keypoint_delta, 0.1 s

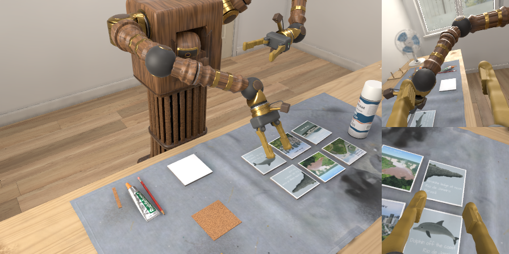R 273 648 784, 39 73 -56, -82 -1 -58, 60. L 229 428 1040, -76 7 -65, -65 -2 76, 100. Camera 731, 0 58 81, 100 0 0

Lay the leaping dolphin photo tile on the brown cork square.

R501504498500500500500500500 L500500500500500500500500500
